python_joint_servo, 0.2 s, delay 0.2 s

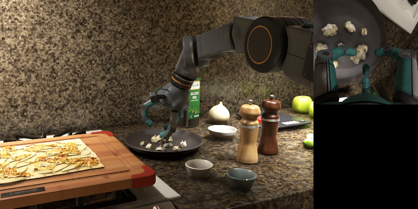R joints 47 71 31 -1 70 -20, 635 -526 952, 41 -5 -91, 54 -79 29, 45, tips 0 -32 134, 26 15 133, -26 15 132. Torso joints 557. Camera 309 425 1235, 32 -92 -20, -94 -33 1
arm.servo_j([0.827, 1.245, 0.539, -0.023, 1.226, -0.356])
arm.gripper.move(0.045)
arm.move_thumb(0.000, -0.032, 0.134)
arm.move_index(0.026, 0.015, 0.133)
arm.move_middle(-0.026, 0.015, 0.132)
torso.move(0.557)

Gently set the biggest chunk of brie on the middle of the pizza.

arm.servo_j([0.827, 1.262, 0.544, -0.010, 1.201, -0.356])
arm.gripper.move(0.046)
arm.move_thumb(0.000, -0.031, 0.133)
arm.move_index(0.027, 0.015, 0.133)
arm.move_middle(-0.027, 0.016, 0.133)
